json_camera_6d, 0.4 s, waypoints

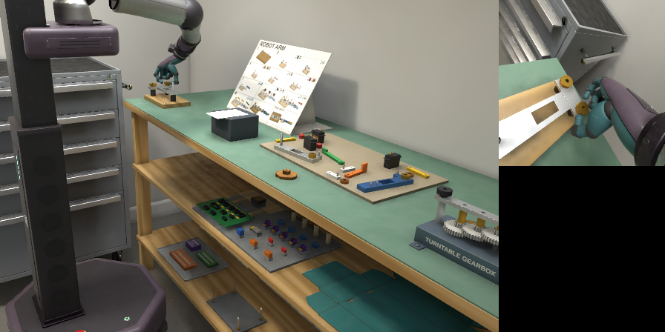R -350 -344 1965, -4 93 36, -90 -19 39, 22, tips 17 21 106, 17 73 108, 7 44 74, -10 40 66, -21 39 60. Base. Camera 1301, 4 -93 -36
{"arm": {"position": [-0.350, -0.344, 1.965], "rotation": [-0.432, 0.306, -0.848, -0.901, -0.190, 0.391], "gripper": 0.022, "thumb": [0.017, 0.021, 0.106], "index": [0.017, 0.073, 0.108], "middle": [0.007, 0.044, 0.074], "ring": [-0.010, 0.040, 0.066], "little": [-0.021, 0.039, 0.060]}, "base": [0.000, 0.000, 0.000]}

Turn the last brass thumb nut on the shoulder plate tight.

{"arm": {"position": [-0.348, -0.343, 1.964], "rotation": [-0.433, 0.307, -0.847, -0.900, -0.190, 0.391], "gripper": 0.023, "thumb": [0.017, 0.021, 0.107], "index": [0.016, 0.073, 0.108], "middle": [0.007, 0.044, 0.074], "ring": [-0.010, 0.040, 0.066], "little": [-0.021, 0.039, 0.059]}, "base": [0.000, 0.000, 0.000]}
